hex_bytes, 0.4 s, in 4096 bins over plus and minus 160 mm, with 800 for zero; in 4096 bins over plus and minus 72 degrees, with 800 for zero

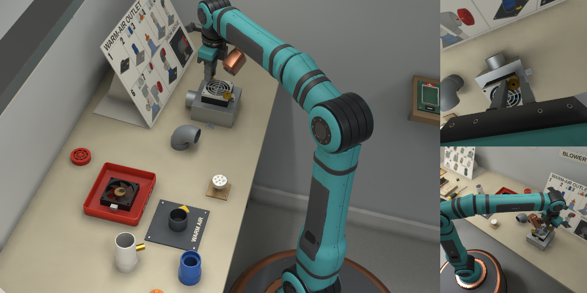R 65 1213 1502, 0 100 0, 40 0 92, 24. Camera 1326, 6 71 70, 100 -8 0

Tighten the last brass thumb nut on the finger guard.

8008038008027FE51AAFB
